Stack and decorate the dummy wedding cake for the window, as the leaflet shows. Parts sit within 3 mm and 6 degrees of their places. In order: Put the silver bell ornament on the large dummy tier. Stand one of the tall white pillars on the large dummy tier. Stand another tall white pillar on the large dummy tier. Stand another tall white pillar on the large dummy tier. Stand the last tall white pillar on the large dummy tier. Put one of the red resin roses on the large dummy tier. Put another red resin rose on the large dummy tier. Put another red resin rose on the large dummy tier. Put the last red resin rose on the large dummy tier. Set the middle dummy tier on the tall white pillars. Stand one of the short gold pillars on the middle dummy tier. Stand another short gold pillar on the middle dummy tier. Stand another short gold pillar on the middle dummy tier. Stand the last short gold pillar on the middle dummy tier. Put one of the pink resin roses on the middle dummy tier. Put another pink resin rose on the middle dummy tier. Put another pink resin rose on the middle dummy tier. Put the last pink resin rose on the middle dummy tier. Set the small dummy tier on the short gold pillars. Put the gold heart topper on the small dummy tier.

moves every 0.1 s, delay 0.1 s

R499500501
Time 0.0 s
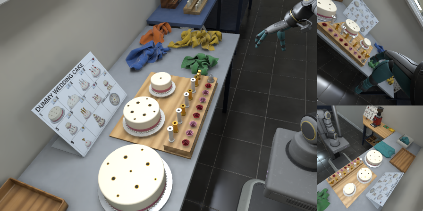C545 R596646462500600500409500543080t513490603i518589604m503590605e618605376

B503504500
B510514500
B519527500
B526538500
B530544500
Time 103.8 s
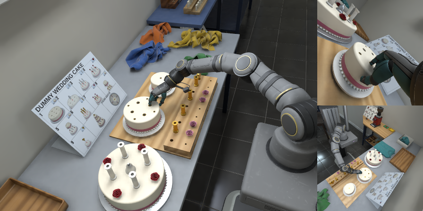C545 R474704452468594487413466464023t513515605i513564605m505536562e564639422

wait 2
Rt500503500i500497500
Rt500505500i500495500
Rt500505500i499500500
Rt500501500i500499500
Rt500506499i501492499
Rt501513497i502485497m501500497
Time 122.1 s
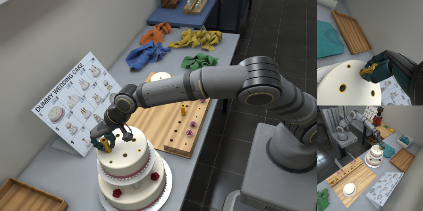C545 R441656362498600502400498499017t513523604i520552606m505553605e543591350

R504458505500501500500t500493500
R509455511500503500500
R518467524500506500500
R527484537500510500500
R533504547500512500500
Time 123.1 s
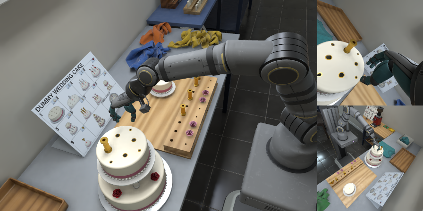C545 R460650386498600501402497521036t513515604i520564606m505564605e558581356

R538535551500514499500
R537536550500514499500
R536537550500513500500
R536537551500513500500
R537537551500513500500e496503519
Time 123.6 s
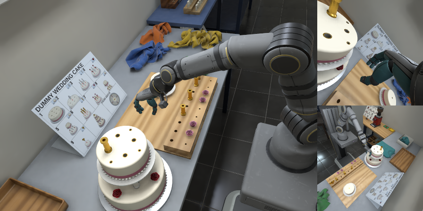C545 R474662403498600501407498538036t513515604i520564606m505564605e559579360

R537537551500514499500e495504523
R537537550500514499500e496505529
R537536550499514499500e499506537
R535534548499513500500e504507542
R533533546500512500500
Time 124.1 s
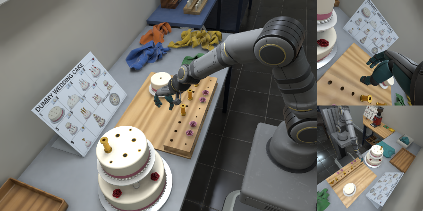C545 R490679425499600501417499556036t513515604i520564606m505564605e559581374

R532534543500511499500
R531534541500511499500
R527535537500510500500
R520539528500508501500
R512542519
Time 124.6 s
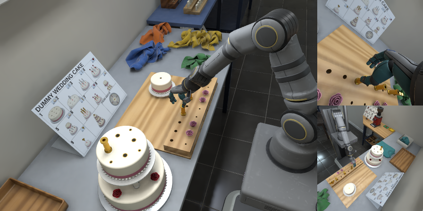C545 R503693440501600501426500567036t513515604i520564606m505564605e567588397

R505539510e514533544
R501533505500501501500t500504500i500495500m500496500
R500524501t500505500m500495500
R499515500t500502500i500499500m501500500
R500508500t500506499i500497499m500498499
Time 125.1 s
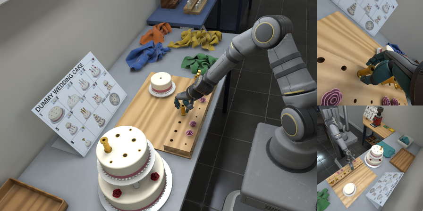C545 R505706444500600501428499570030t513518604i520561606m505561605e571598408

Rt500499500i500499500m500500501
Rt500504499i500496499m500497499
Rt501508498i499495499m500495499
Rt500499500i500500501m500499500
Rt500497501i500501501
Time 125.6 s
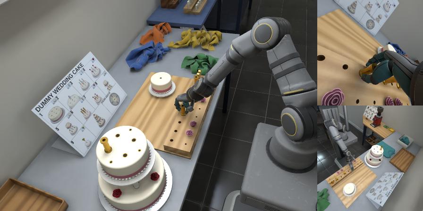C545 R505708444500600501428499570019t513524603i520556605m505557604e571600410

Rt499500501i500497500m500497501
Ri500494500
R499500500t500504500i500494500m500495500
Rt500504500i500495500m500495500
Ri500494500m500495500
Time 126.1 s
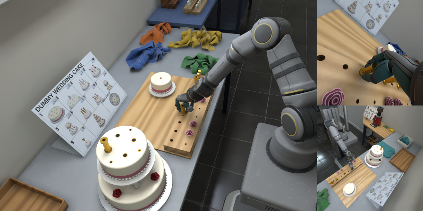C545 R505708444500600501428499570016t513524604i520552606m505553605e571600410

R500500500t500499500i500494500m500495500
Rt500501500i500498500m500499500
Rt501507498i499498498m500498498
Rt502514497i499496498m500497498
Rt502515495i499494497m499495497
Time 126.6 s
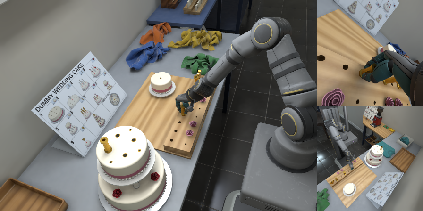C545 R505708444500600501428499570012t512524605i520549606m506550605e571600410

R500488500t501513496
R500472500t501513496i498492497m499493497
R497456495500499500500
R491446488500497500500m500494498
R485447481500495500500
